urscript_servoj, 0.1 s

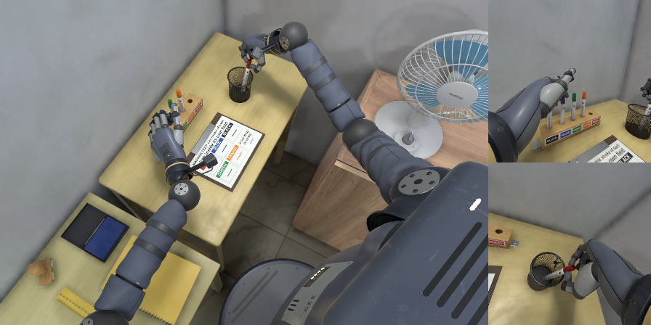R joints 35 35 -2 80 36 -73 6, 653 -426 114, 10 11 -99, 99 -14 9, 6, tips 18 30 107, 18 59 108, 7 43 74, -10 40 66, -22 39 60. L joints 54 17 -82 91 -28 -44 129, 618 -118 141, 47 -70 -54, -83 -15 -53, 0, tips 64 -96 80, 22 -69 99, 5 -72 105, -12 -67 100, -30 -59 86. Torso joints 642. Base. Camera 192 112 869, 28 -34 -90, -72 -70 4
servoj([0.6081, 0.6041, -0.0358, 1.3893, 0.6218, -1.2682, 0.1023]) # right
rq_move(239) # right
set_thumb([0.018, 0.030, 0.107]) # right
set_index([0.018, 0.059, 0.108]) # right
set_middle([0.007, 0.043, 0.074]) # right
set_ring([-0.010, 0.040, 0.066]) # right
set_little([-0.022, 0.039, 0.060]) # right
servoj([0.9489, 0.2971, -1.4310, 1.5832, -0.4855, -0.7642, 2.2432]) # left
rq_move(255) # left
set_thumb([0.064, -0.096, 0.080]) # left
set_index([0.022, -0.069, 0.099]) # left
set_middle([0.005, -0.072, 0.105]) # left
set_ring([-0.012, -0.067, 0.100]) # left
set_little([-0.030, -0.059, 0.086]) # left
set_torso([0.642])
set_base([0.000, 0.000, 0.0000])

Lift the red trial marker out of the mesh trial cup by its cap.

servoj([0.6075, 0.6025, -0.0369, 1.3885, 0.6203, -1.2655, 0.1024]) # right
rq_move(255) # right
set_thumb([0.018, 0.034, 0.107]) # right
set_index([0.019, 0.054, 0.108]) # right
set_little([-0.021, 0.039, 0.059]) # right
set_ring([-0.012, -0.068, 0.099]) # left
set_little([-0.031, -0.058, 0.085]) # left
set_base([0.000, 0.000, -0.0001])
